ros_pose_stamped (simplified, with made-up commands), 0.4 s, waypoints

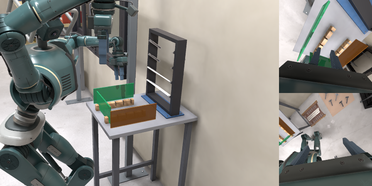R 313 -365 520, 0 0 -100, 0 -100 0, 110. L 349 370 165, 7 -28 -96, 68 -68 25, 32. Base. Camera 371 -1213 765, 6 91 -40, 100 -5 4
right_pose: {position: {x: 0.3130, y: -0.3646, z: 0.5198}, orientation: {x: -1.000, y: 0.000, z: 0.000, w: 0.000}}
right_gripper: {position: 0.1100}
left_pose: {position: {x: 0.3494, y: 0.3702, z: 0.1654}, orientation: {x: 0.918, y: 0.370, z: -0.018, w: 0.145}}
left_gripper: {position: 0.0318}
base: {forward: 0.0000, left: 0.0000, turn_left: 0.000}

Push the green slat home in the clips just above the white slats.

right_pose: {position: {x: 0.3131, y: -0.3646, z: 0.5198}, orientation: {x: -1.000, y: 0.000, z: 0.000, w: 0.000}}
left_pose: {position: {x: 0.3124, y: 0.4100, z: 0.1406}, orientation: {x: 0.967, y: 0.201, z: -0.152, w: 0.035}}
left_gripper: {position: 0.0326}
